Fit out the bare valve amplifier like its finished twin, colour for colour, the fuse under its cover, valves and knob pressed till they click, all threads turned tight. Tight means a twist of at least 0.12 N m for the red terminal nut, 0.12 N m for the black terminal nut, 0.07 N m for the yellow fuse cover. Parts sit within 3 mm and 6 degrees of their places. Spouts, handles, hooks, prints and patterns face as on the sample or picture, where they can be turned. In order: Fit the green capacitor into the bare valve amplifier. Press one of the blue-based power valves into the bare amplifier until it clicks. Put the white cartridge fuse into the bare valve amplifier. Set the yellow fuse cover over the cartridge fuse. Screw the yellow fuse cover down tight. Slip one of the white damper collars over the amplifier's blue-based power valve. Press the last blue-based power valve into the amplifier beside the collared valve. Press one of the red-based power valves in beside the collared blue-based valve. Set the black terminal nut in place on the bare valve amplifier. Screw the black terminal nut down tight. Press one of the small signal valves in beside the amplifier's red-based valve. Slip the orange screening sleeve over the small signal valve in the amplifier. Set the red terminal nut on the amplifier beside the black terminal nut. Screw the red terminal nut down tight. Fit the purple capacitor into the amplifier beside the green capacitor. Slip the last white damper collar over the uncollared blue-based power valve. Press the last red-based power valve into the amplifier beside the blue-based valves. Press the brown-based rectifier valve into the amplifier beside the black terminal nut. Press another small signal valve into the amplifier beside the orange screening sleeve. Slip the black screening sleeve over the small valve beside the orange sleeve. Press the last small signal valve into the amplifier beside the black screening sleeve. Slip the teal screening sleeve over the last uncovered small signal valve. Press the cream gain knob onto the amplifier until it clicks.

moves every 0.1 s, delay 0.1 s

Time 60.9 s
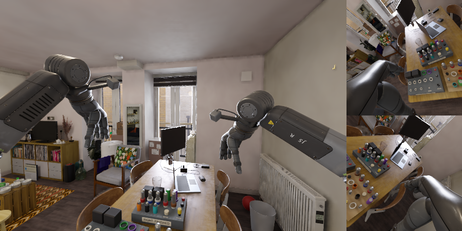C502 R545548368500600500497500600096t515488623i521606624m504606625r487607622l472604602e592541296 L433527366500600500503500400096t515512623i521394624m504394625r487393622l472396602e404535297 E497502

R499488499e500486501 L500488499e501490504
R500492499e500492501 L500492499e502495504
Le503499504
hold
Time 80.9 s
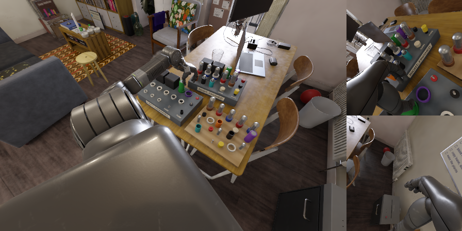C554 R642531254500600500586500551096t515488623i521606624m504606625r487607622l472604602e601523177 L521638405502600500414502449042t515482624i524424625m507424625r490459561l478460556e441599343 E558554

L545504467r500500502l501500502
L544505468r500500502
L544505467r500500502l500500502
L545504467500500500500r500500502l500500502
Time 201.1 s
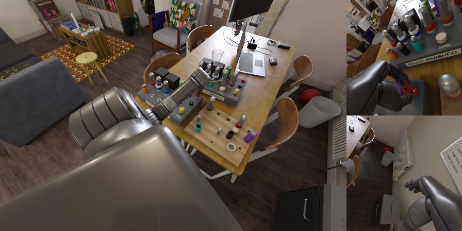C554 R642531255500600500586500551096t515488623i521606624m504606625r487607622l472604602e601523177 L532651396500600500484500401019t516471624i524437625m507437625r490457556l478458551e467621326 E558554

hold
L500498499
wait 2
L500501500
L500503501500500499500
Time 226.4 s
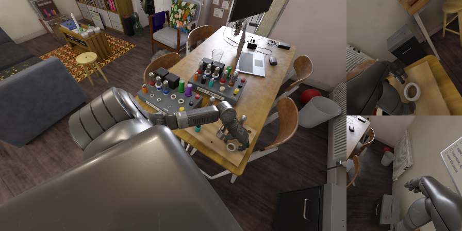C554 R642531255500600500586500551096t515488623i521606624m504606625r487607622l472604602e601523178 L569665319500600500413500549056t515489624i524418626m506418625r490459566l479461560e473622324 E558554

hold
hold
L499499500
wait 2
L499503500
L499508500
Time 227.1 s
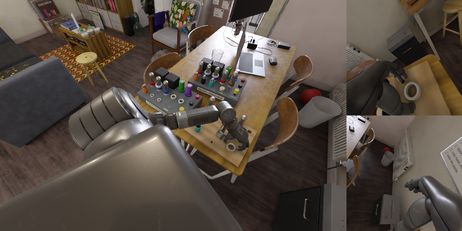C554 R642531255500600500586500551096t515488623i521606624m504606625r487607622l472604602e601523178 L569665319500600500413500549056t515489624i524418626m506418625r490459566l479461560e473622324 E558554

L499511499
L500511499t500497500i500502500m500503500
L500509499t500491500i500508500m500508500
L499506500t500488500i500511500m500511500
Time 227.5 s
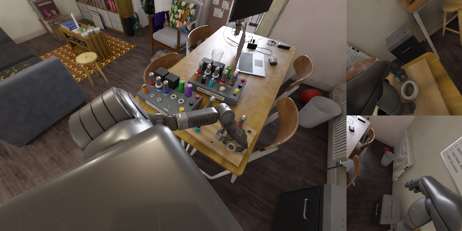C554 R642531255500600500586500551096t515488623i521606624m504606625r487607622l472604602e601523178 L569669319500600500413500549055t515488624i524418626m506419625r490459566l479461560e473622323 E558554

L499503500t500497500i500501500m500501500
L499501500t501492499i500503499m500503499r500500498l500500498
Lt501486497i499506498m500506498r500500497l501500497
Lt501484497i499508499m500508498r500500497
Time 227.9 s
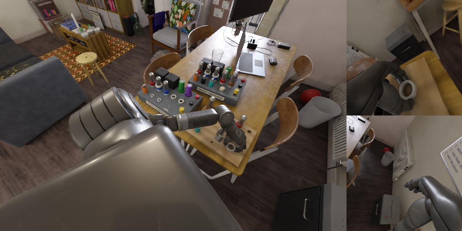C554 R642531255500600500586500551096t515488623i521606624m504606625r487607622l472604602e601523178 L569671319500600500413500549041t515480624i524424626m506425625r490459565l479461559e473623323 E558554

Lt501484497i499509499m500509498r500500497l501499497
L499497500r500500497
L498489501r500500497l500500498
L496477503500499500500r500500497l500500498
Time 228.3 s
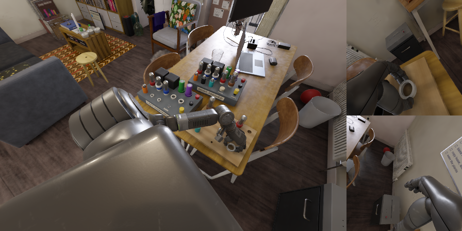C554 R642531255500600500586500551096t515488623i521606624m504606625r487607622l472604602e601523178 L569671319500600500413500549038t515479624i524426625m506426625r490460561l479460555e473623323 E558554

L488466511500498500500e490495509
L480461520500496500500r500499497l500499498
L470463529500495500500
L464469535500494500500
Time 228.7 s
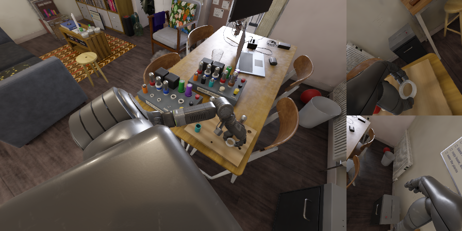C554 R641531255500600500586500551096t515488623i521606624m504606625r487607622l472604602e601523178 L564660323500600500412500547038t515479624i524426625m506427625r490459558l479460553e469621326 E558554

L461477538500494500500r499499499l500499499
L460482539500493500500
L460485540499493500500
L460486540499493501500r500499499l500499499e467483508
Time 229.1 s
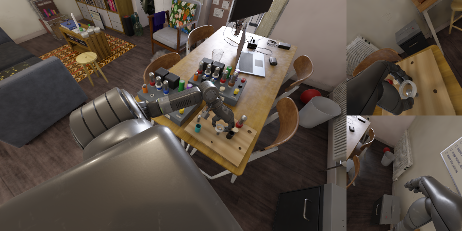C554 R642531255500600500586500551096t515488623i521606624m504606625r487607622l472604602e601523178 L550649339500600500408500538038t515479624i524426625m506427625r490458557l478459552e455614333 E558554

L460487540500493501500e469483506
L459487540501493500500e469482505
L459487539500494500500e471482504
L459486539500494500500e475483503
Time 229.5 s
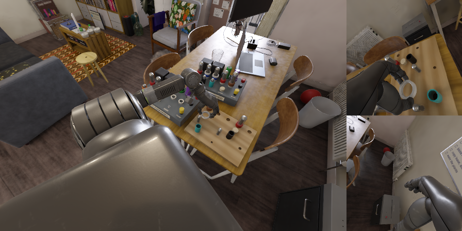C554 R642531255500600500586500551096t515488623i521606624m504606625r487607622l472604602e601523177 L534644356500600500404500529038t515479624i524426625m506427625r490457556l478458551e442607336 E558554

L460486540500493501500
L460487540500493501500
L460486539500493501500
L459486539500493500500
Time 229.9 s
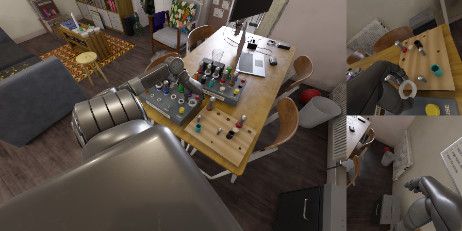C554 R642531255500600500586500551096t515488623i521606624m504606625r487607622l472604602e601523177 L518639372500600500402500520038t515479624i524426625m506427625r490457556l478458551e432601337 E558554

L459486540501493500500
L460487539501493501500
L461487540500493501500
L460488540500493501500
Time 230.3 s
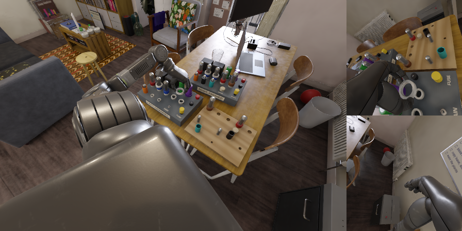C554 R642531255500600500586500551096t515488623i521606624m504606625r487607622l472604602e601523177 L502634389501600500401501510038t515479624i524426625m506427625r490457556l478458551e428595338 E558554

L464490536500494500500
L468493531501494500500
L477498522501496501500
L485503514500497501500
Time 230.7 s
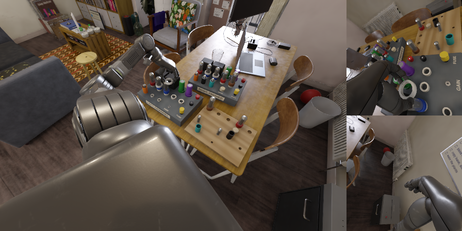C554 R642531254500600500586500551096t515488623i521606624m504606625r487607622l472604602e601523177 L488631405501600500400501501038t515479624i524426625m506427625r490457556l478458551e427591341 E558554

L493504506
L498503502t500484496
L500501499
hold
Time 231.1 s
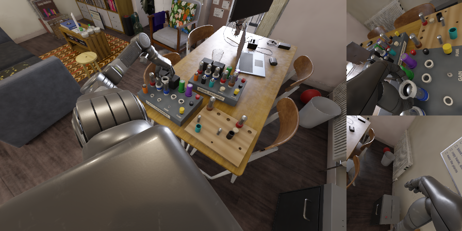C554 R642531254500600500586500551096t515488623i521606624m504606625r487607622l472604602e601523177 L484632409500600499400500499038t515479624i524426625m506427625r490457556l478458551e428590343 E558554

hold
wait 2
L501499498
hold
hold
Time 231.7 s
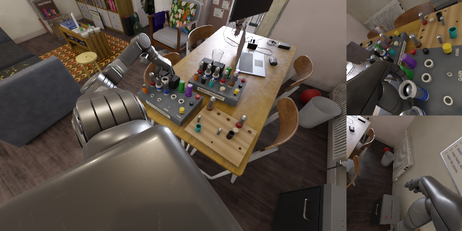C554 R642531254500600500586500551096t515488623i521606624m504606625r487607622l472604602e601523177 L484632409500600499400500499038t514479624i524426625m506426625r490457556l478458551e428590342 E558554

hold
L501500499501500500500
L502502499501500499500
L502505499
L501507499
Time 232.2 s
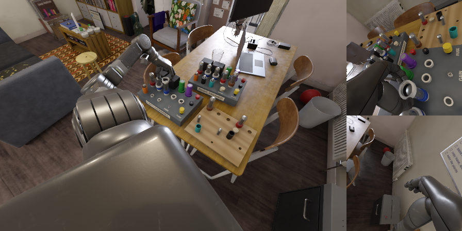C554 R642531254500600500586500551096t515488623i521606624m504606625r487607622l472604602e601523177 L484633409501600500400501499038t514479624i524426625m506426625r490457556l478458551e428590342 E558554

L500512499
L500516499
L500520498
L500521498
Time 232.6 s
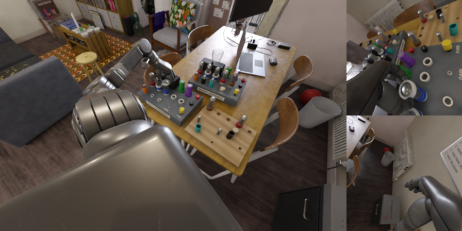C554 R642531254500600500586500551096t515488623i521606624m504606625r487607622l472604602e601523177 L484639409501600500400501499038t514479624i524426625m506427625r490457556l478458551e429592342 E558554

L500522499
L501521499
L500516499
L500511499t502484497
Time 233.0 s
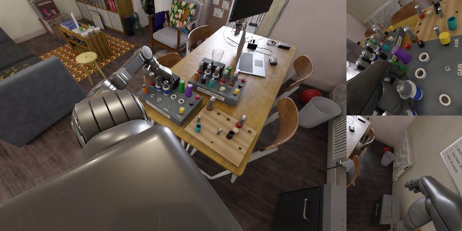C554 R642531254500600500586500551096t515488623i521606624m504606625r487607622l472604602e601523177 L484648408501600500400501499038t514479624i524426625m506427625r490457556l478458551e431596341 E558554

L500507499
L501506499
L501504499
L500502499t502487498i499506499m500506499
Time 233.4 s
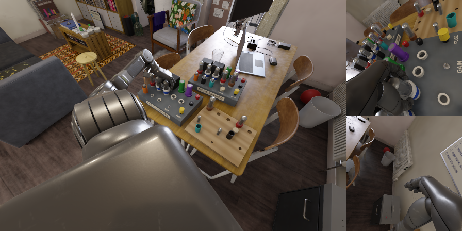C554 R642531254500600500586500551096t515488623i521606624m504606625r487607622l472604602e601523177 L485651409501600500400501499038t514479624i524426625m506427625r490457556l478458551e432597340 E558554

Lt500496500i500502500m500502500
Lt500501500i500499500m500499500
L500500499t500501500i500498500m500499500
Lt500501500i500498500m500498500
Lt500502500i500497500m500497500
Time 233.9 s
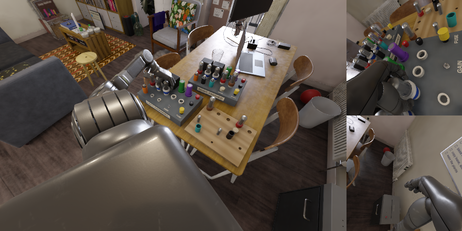C554 R642531255500600500586500551096t515488623i521606624m504606625r487607622l472604602e601523177 L484651409501600500400501499041t514481624i524424626m506425625r490457556l478458551e433597340 E558554

L500499499t500506500i500495500m500494500r500501502l500501501
Li500495500r500503503l501502504
Lt501504500r500502506l500501503
Lr500501504l501502505
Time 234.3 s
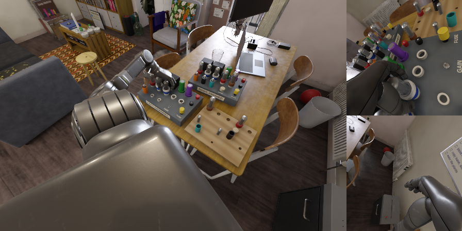C554 R642531254500600500586500551096t515488623i521606624m504606625r487607622l472604602e601523177 L484651408501600500400501499052t514486624i524419626m506420625r490460558l478459553e433597340 E558554

L500494499l500500503
L500484499r500500502l500500503
L500470499r500500502l500500502
L500455499r500500502
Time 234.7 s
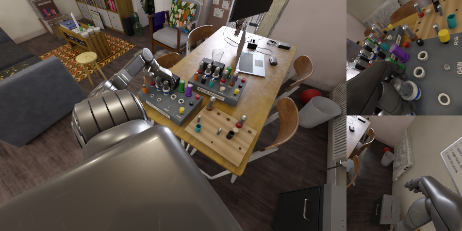C554 R642531254500600500586500551096t515488623i521606624m504606625r487607622l472604602e601523177 L484648408501600500400501499053t515487624i524419626m506419625r490460562l478460557e432596340 E558554

L507451495t500495500i500504500m500504500r500500503l501501502
L524460487i500505500m500505500
L540475479t500495500i500505500m500505500e500496503
L550490474t500497500i500502500m500501500
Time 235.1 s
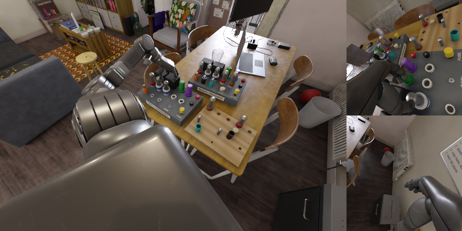C554 R642530254500600500586500551096t515488623i521606624m504606625r487607622l472604602e601523177 L490631405501600500400501499045t515483624i524423626m506423625r490460565l479461560e429592342 E558554

L554500472t500501500i500501500m500501500
L554506472t500498500i500503500m500502500
L554508472t500499500i500501500m500501500
L554508472500500500500t500499500
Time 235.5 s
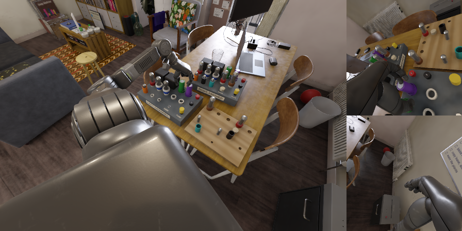C554 R642530254500600500586500551096t515488623i521606624m504606625r487607622l472604602e601523177 L511632394500600500400500499041t515482624i524426626m506425625r490460566l479461560e432593343 E558554

L553508472
L554508472
L553508472
L553508472
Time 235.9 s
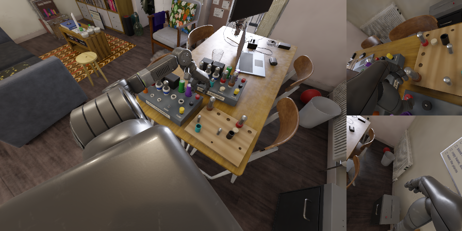C554 R642530255500600500586500551096t515488623i521606624m504606625r487607622l472604602e601523177 L533635383500600500400500499041t515481624i524425626m506425625r490460566l479461560e443598345 E558554

L553508472
L553508472
L552508472
L552509472
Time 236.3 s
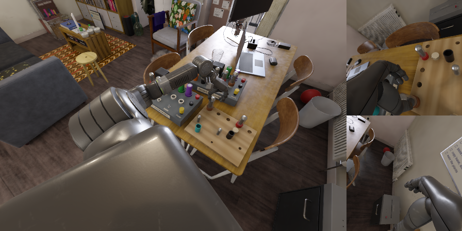C554 R642531255500600500586500551096t515488623i521606624m504606625r487607622l472604602e601523177 L554639372500600500400500499041t515481624i524425626m506425625r490460566l479461560e458604344 E558554

L552508472
L552508472
L549507474
L544507477
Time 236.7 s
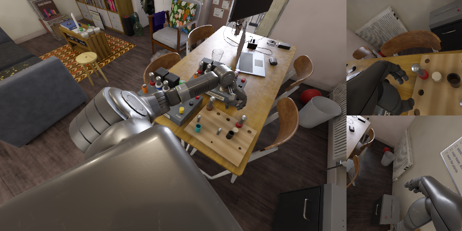C554 R641531254500600500586500551096t515488623i521606624m504606625r487607622l472604602e601523177 L575643360500600500400500499041t515481624i524425626m506425625r490460566l479461560e476609340 E558554

L536505481
L525504486
L514502491500500500500
L506500496
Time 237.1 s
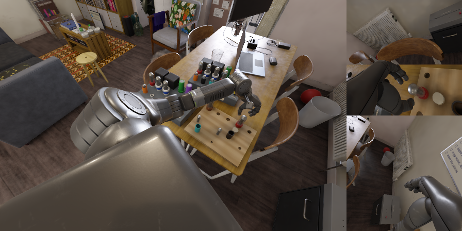C554 R641531254500600500586500551096t515488623i521606624m504606625r487607622l472604602e600523177 L588646353500600500400500499041t515481624i524425626m506425625r490460566l479461560e489610335 E558554

hold
hold
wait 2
L498499500
L498499501
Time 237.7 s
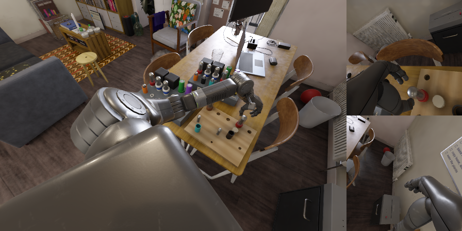C554 R641531254500600500586500551096t515488623i521606624m504606625r487607622l472604602e601523177 L589646352500600500400500499041t515481624i524425626m506425625r490460566l479461560e491609335 E558554

hold
hold
hold
L499508500
L499517500
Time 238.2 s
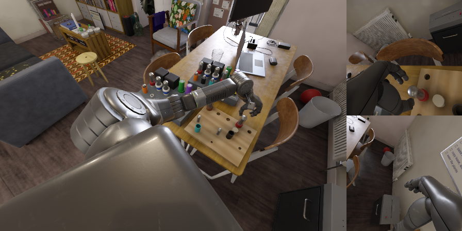C554 R641531254500600500586500551096t515488623i521606624m504606625r487607622l472604602e601523177 L589646353500600500400500499041t515481624i524425626m506425625r490460566l479461560e491609335 E558554

L499523499
L499522499t500498500i500504500m500503500
L499516499t500492500i500509500m500508500
L499509500t500491500m500508500
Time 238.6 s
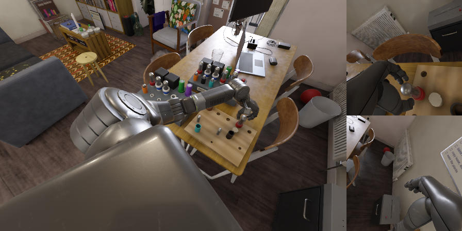C554 R641531254500600500586500551096t515488623i521606624m504606625r487607622l472604602e601523177 L589655353500600500400500499038t515480624i524427626m506427625r490460566l479461560e491611333 E558554

Lt501489498i499505499m500505499r500500499l500500499
Lt502476493i498512497m500511496r500500497l500500497
L499500499t504464484i498519493m500517492l501500497
Lt504463483i498521492m499518491r500500497
